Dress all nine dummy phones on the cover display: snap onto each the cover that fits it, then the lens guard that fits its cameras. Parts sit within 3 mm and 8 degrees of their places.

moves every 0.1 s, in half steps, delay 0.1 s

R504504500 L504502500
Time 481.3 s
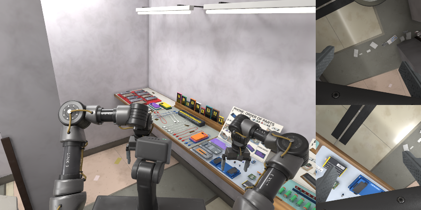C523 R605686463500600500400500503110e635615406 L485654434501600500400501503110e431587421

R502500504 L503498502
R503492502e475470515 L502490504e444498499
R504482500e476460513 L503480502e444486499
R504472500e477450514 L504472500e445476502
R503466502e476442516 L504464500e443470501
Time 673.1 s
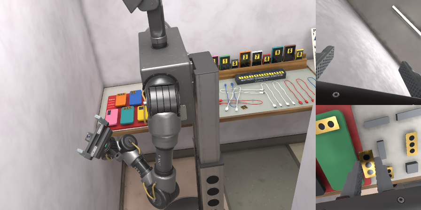C535 R505767626500600500600500504021e485663677 L425647432497417444547450572110e474733437

R406496508
R412498508
R418500508
R420500505
R422500505
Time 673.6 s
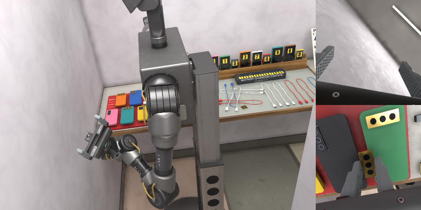C535 R480766628500600500600500504021e473652679 L425647432497417444547450572110e474733437

R416498508
R412498510
R408500510
R404500508
R398500510
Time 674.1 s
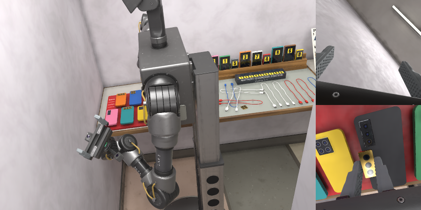C535 R457765629500600500600500504021e468653679 L425647432497417444547450572110e474733437

R392502508
R390502508
R388500510
R386500510e448540479
R386502508
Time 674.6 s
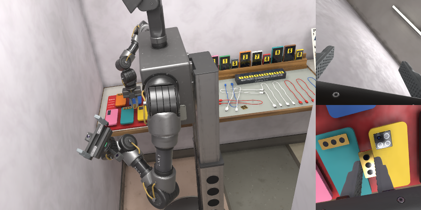C535 R428765632500600500600500504021e459664675 L425647432497417444547450572110e474733437

R386500508
R388500508
R394502508
R406504508
R432506507
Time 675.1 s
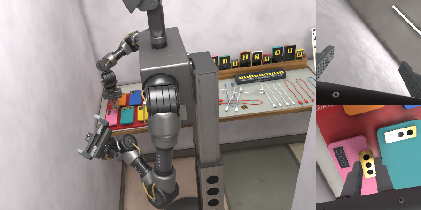C535 R398766634501600499600499504021e443674667 L425647432497417444547450572110e474733437

R454508505
R478508502
hold
hold
hold
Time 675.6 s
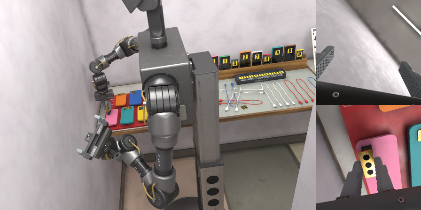C535 R387767635500600500600500504021e436677662 L424647432497417444547450572110e474733437

R500514498
R500528498
R500530500
R500524500
R500518500
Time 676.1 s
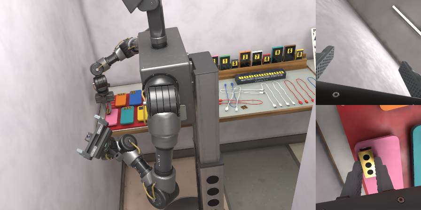C535 R387772635501600500600499504021e436679661 L424647432497417444547450572110e474733437

R500514500
R500512500
R500514500
hold
hold
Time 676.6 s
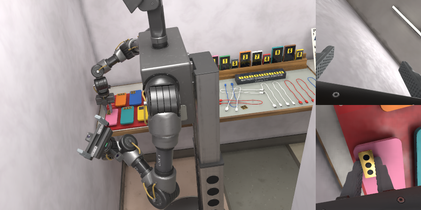C535 R387774635500600500600500504021e436681660 L425647432497417444548450572110e474733437

R500506498
R500502498
R500506498
R500508498
R500510498
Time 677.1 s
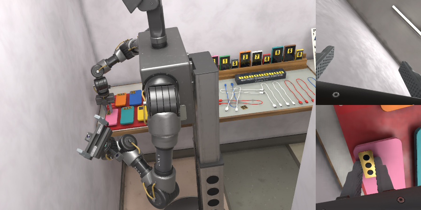C535 R387775635501600500600499504021e436681660 L425647433497417444547450572110e474733437

hold
R500504498
R500500498
hold
hold
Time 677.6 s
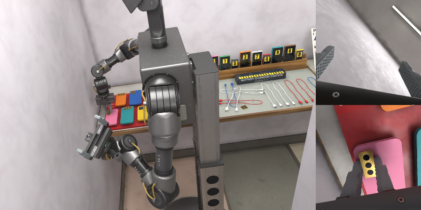C535 R387775635501600500600499504021e436681661 L425647433497417444547450572110e474733437

hold
R500500498500498500514
R500500498500498500509
hold
hold
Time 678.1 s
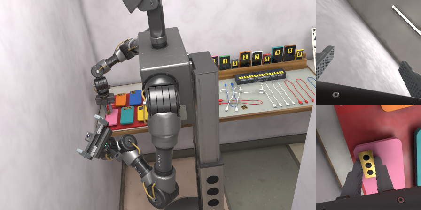C535 R387775635501600500600499504025e436681660 L425647433497417444547450572110e474733437

R500488500
R500464500
R516446508
R546438517500498500500
R579450527498494500516
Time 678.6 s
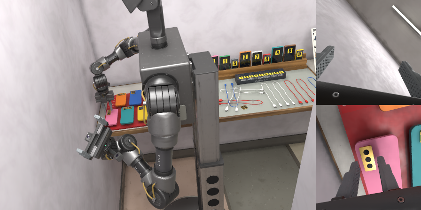C535 R388768635500600500600500505030e437677663 L424647432497417444547450572110e474733437

R603474534498492500500
R615492540500494500500
R619498540500494500500
R619500540498492498500
R619500540498492498500
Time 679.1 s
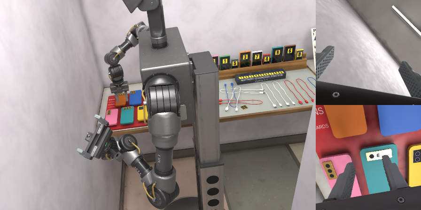C535 R411761643500600501600500509046e457661675 L425647433497417444548450572110e474733437

R615498538500494500500
R619496540500494500500
R619498536498492500500
R621500530498492500500
R620500520500494500500e516456498
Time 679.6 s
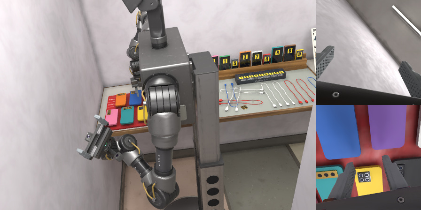C535 R446761655501600500599499517046e469638679 L425647432497417444547450572110e474733437

R622500510500494500500e516468500
R620500492500494502500
R618498474500492502500
R611500452500492500500
R595500430500494500500
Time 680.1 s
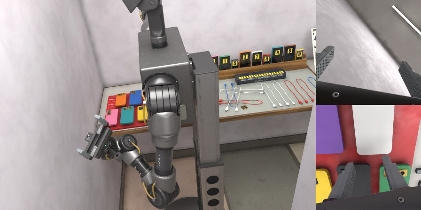C535 R479761655500600500597500524046e472632679 L425647432497417444547450572110e475733437

R582500410500494500500
R570500401500494502500
R562500399500494502500
R556500405500494500500
R545500421500494500500
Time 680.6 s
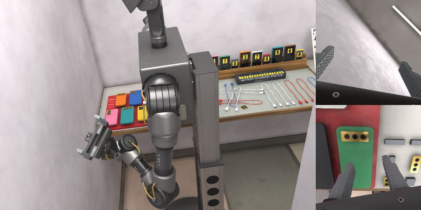C535 R500761632500600500596500529046e477653679 L424647432497417444547450572110e475733437

R531502443
R517502468
R506502486
hold
hold
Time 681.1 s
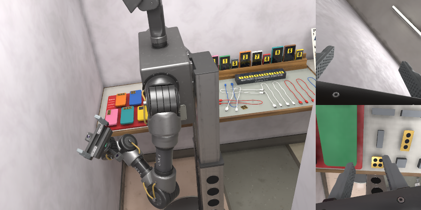C535 R509761619501600500595500532046e487671674 L425647432497417444547450572110e475733437

hold
hold
hold
B495500500
B485500500
B473500500
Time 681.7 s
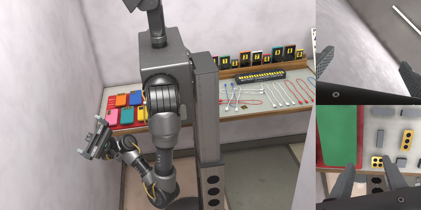C535 R509761619501600500595499532046e488671674 L425647432497417444547450572110e475733437

B463500499
B454500498
B447500500
B440500500
B436500500
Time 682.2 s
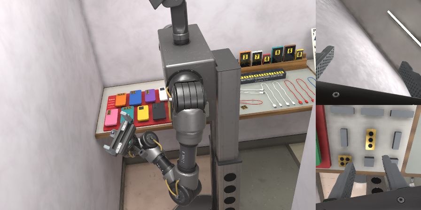C535 R533761621500600500595500532046e508671676 L449647435497417445547450573110e496733439

B433500500
B431500500
B432500500
B435500500
B442500500
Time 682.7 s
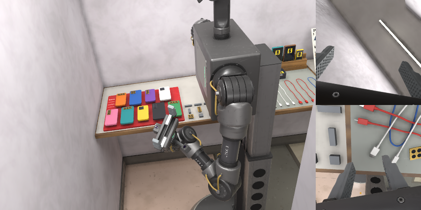C535 R571761623499600500595501532046e545671678 L488647435498417444548450572110e532733441

B448500500
B455500502
B463500500
B473500499
B486500500
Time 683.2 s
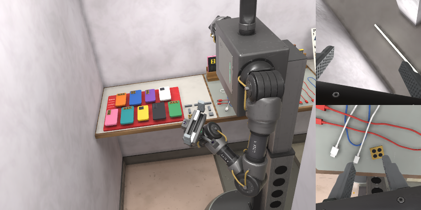C535 R595761624500600500595500532046e571671680 L512647437498417444548450572110e559733442

hold
hold
hold
hold
hold
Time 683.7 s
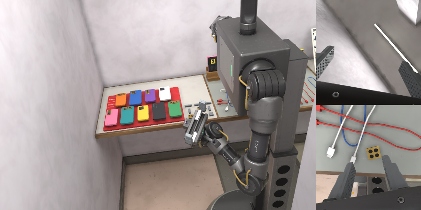C535 R595761625501600500595500532046e574671680 L511647438497417444547450573110e562733443

hold
hold
hold
hold
hold
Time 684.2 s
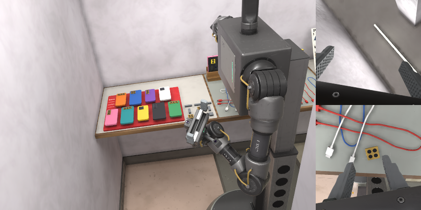C535 R595761625500600500595500532046e574671680 L512647438497417444547450573110e562733443

R510520490
R514540482
R512558482
R508568486
R504566490
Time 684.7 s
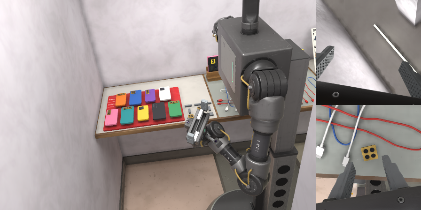C535 R598770622500600500595500532046e576678677 L512647438497417444547450573110e562733443

R502556496
R502542498
R500528500
R500514500
hold
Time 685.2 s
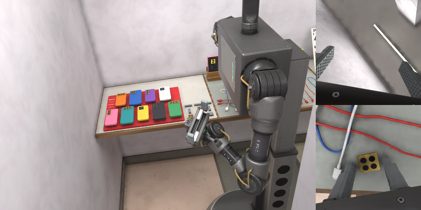C535 R598783621500600500595500532046e574685674 L512647438497417444547450573110e562733443

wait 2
R500500500500500500460
R500500500500500500460
R500500500500500500460
R500498500500500500462
hold
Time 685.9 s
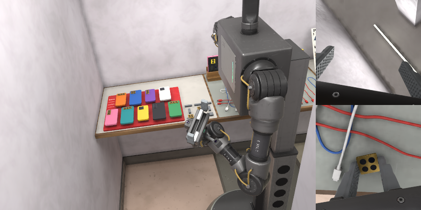C535 R598783621500600500595500532032e574685674 L512647438497417444547450573110e562733443

hold
R502496498
R502478498
R498454500
R480434512500502500500
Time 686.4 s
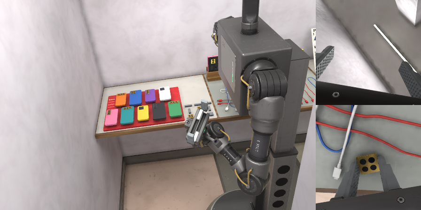C535 R598782621500600500595500532032e575684674 L512647438497417444547450573110e562733443

R458426523500504500500
R435444535500506500500
R419468544
R417486544498504500500
R421492543498506500500
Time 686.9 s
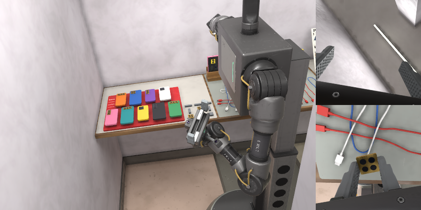C535 R586766627500600500596500529032e567666682 L512647438497417444547450573110e562733443

R425494543500506500500
R425496543500506500500
R419500546500506500500
R411500552500506498500
R405500556500506498500
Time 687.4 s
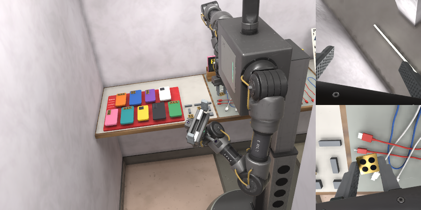C535 R567765638500600499597501524032e559647685 L512647438497417444547450573110e562733443

R401500556500506498500
R397500556500506500500
R393500558500506500500
R393500558502506500500
R391500558502508500500
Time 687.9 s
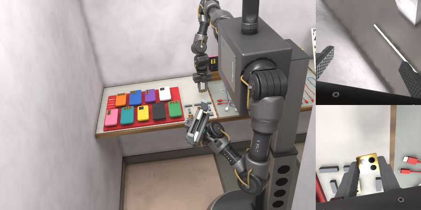C535 R537765654500600499598500518032e557642685 L512647438497417444547450573110e562733443

R391500560500508500500
R391500558500508500500
R391500558502506500500
R391502558502506500500
R391502558500506500500e440546481
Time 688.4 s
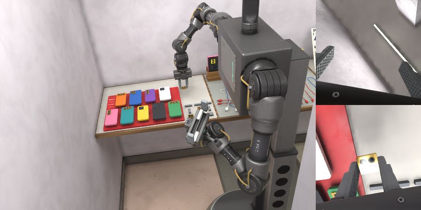C535 R508765670500600499599500511032e550651684 L512647438497417444547450573110e562733443

R391502558502508500500
R393502556502506500500
R407506550502506500500
R433508537
R456510525502502500500
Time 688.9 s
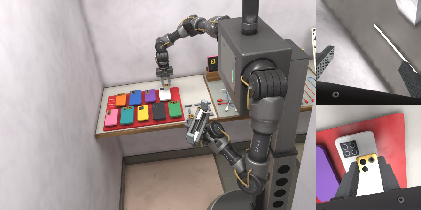C535 R480766684501600498600500505032e531664676 L512647438497417444547450573110e562733443

R480508514
hold
R500500500502500502500
hold
hold
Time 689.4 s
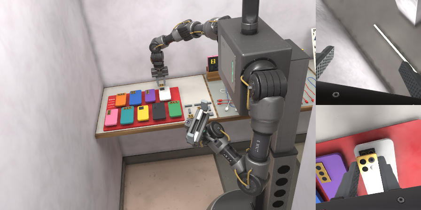C535 R474767688500600499600500504032e524667672 L512647438497417444547450573110e562733443

hold
hold
R500516502
R500532502
R500532500
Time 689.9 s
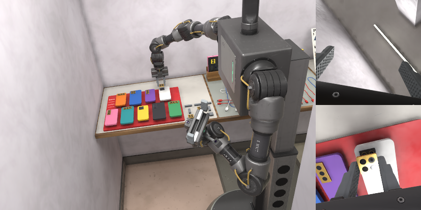C535 R474768688500600499600500504032e524668672 L512647438497417444547450573110e562733443

R500524502
R502518500
R502514500
R502510500
R500512502
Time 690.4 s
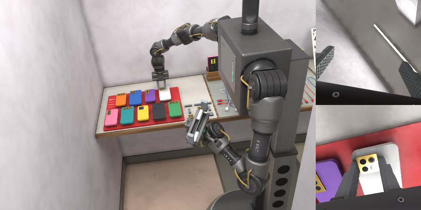C535 R474774688500600499600500504032e522672669 L512647438497417444547450573110e562733443

hold
hold
R500508502
R500502502500500498514
R500502502500500498509
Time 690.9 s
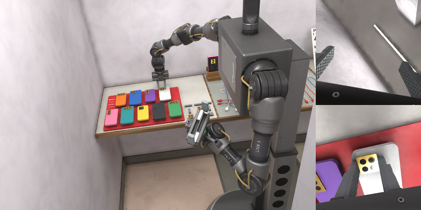C535 R474774688500600500600500504032e521672669 L513647437498417444547450572110e562733443

hold
hold
hold
hold
R502480500
R504460496
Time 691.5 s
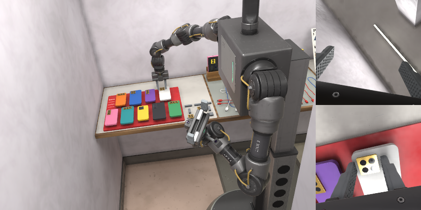C535 R474775688501600500600499504041e521672669 L512647438497417444547450573110e562733443

R522458480
R541468457500500500490
R559478441
R567486429
R573494423
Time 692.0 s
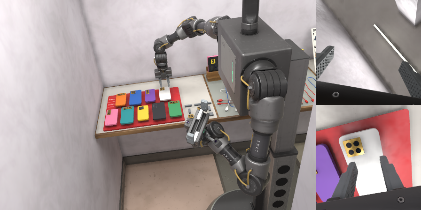C535 R481766680500600500600500504032e533664677 L512647438498417444547450573110e562733443

R574498419
R578500417
R580502414
R580502414
R580502414
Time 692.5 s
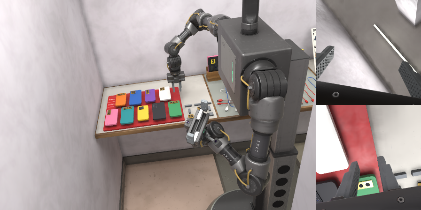C535 R501765659500600500600500504031e544657682 L512647438498417444547450573110e562733443

R578500417
R574500419
R571500425
R561500433
R547500449
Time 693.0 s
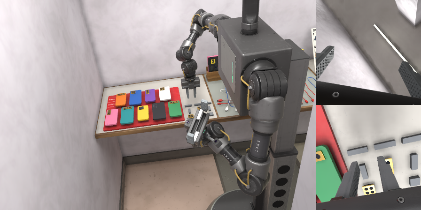C535 R522765637500600500600500504031e547659682 L512647438497417444547450573110e562733443

R533500463
R518500482
hold
hold
hold
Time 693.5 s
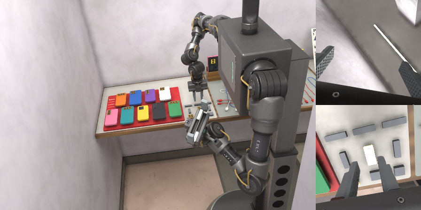C535 R530765629501600500600499504031e547663681 L512647438497417444547450573110e562733443

hold
R502522490
R504544480e484534488
R504556482e488542484
R498556492e496536488
R500546498
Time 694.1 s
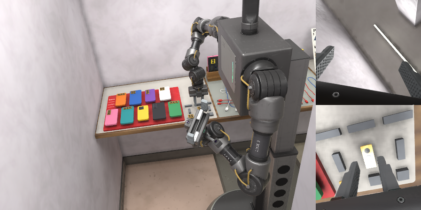C535 R530775626501600500600499504031e545669679 L512647438497417444547450573110e562733443

R500530500
R502516500
hold
hold
hold
R500498500500500500497
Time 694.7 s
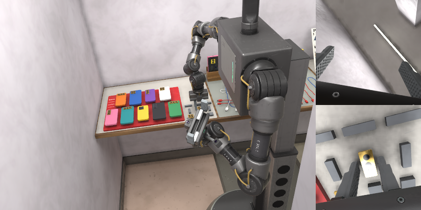C535 R530781626501600500600499504031e545673677 L512647438497417444547450573110e562733443

R500498500500500500496
R498500500500500500508
R500500500500500500497
hold
hold
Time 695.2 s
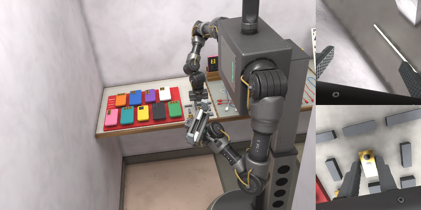C535 R530780626501600500600499504029e545673677 L512647438497417444547450573110e562733443

R500500500500500500497
hold
R500500500500500500497
hold
hold
R500500500500500500496
R500500500500500500508
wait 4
R500478498500500500490
R496456498
R476440504
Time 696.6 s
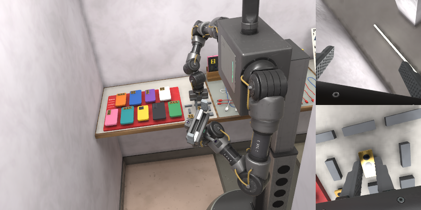C535 R530779626501600500600499504022e545672678 L512647438497417444547450573110e562733443

R452434509
R420450517
R394474522
R384492524
R384496524
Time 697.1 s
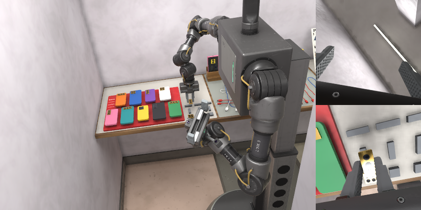C535 R514766629501600499600499504021e539666678 L512647438497417444547450573110e562733443

R386498524
R386500522
R386502522e439512469
R388502524
R394502522
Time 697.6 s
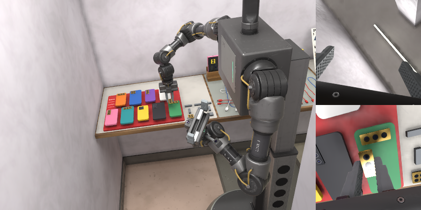C535 R484765635501600499600499504021e525671671 L512647438497417444547450573110e562733443

R406506520
R432508513
R456508509
R478506504
hold
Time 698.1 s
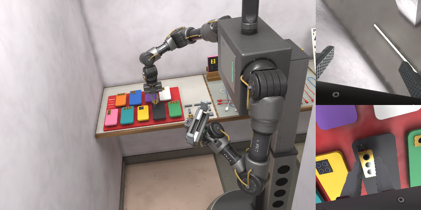C535 R462767640501600499600499504021e512673662 L512647438497417444547450572110e562733443

hold
hold
hold
R500514498
R500528498
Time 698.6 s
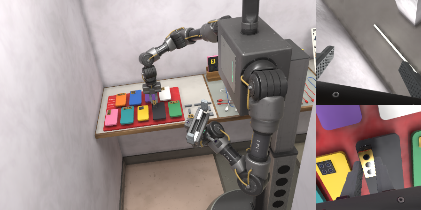C535 R461768640501600500600499504021e512674662 L512647438497417444547450573110e562733443

R500530498
R500524500
R500518502
R500514502
R500510500
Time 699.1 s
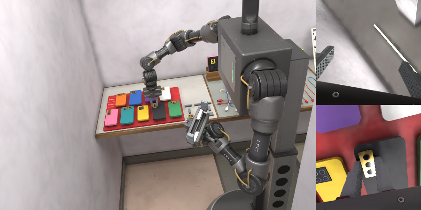C535 R461774640501600500600499504021e511677660 L512647438497417444547450573110e562733443

R500510500
R500512500
R500510500
R500506500
R500502500500500500514
R500500500500500500509
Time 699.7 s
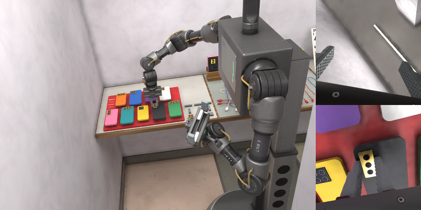C535 R461774640501600500600499504021e511677660 L513647438498417444547450573110e562733443

hold
hold
R500500498
hold
hold
hold
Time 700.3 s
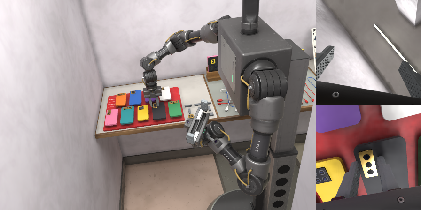C535 R461774640501600500600499504030e511677660 L512647438497417444547450573110e562733443

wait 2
R500478500
R506460498
R532456485
R561466469500500500512
R587480458
R601494452
